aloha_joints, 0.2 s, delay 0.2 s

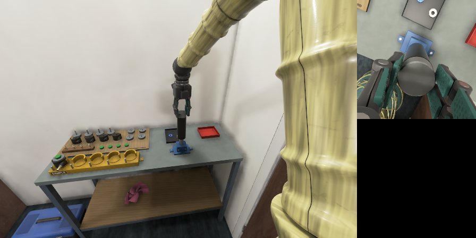R joints 156 10 -3 100 -10 -55 7, 730 -330 268, 1 0 -100, -15 -99 0, 47. Torso joints 505. Head -25 31. Camera 132 -38 618, 78 -36 -51, -42 -91 0
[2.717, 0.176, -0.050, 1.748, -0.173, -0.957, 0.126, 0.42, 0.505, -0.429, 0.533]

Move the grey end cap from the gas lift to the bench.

[2.729, 0.175, -0.050, 1.736, -0.171, -0.981, 0.124, 0.34, 0.505, -0.429, 0.533]
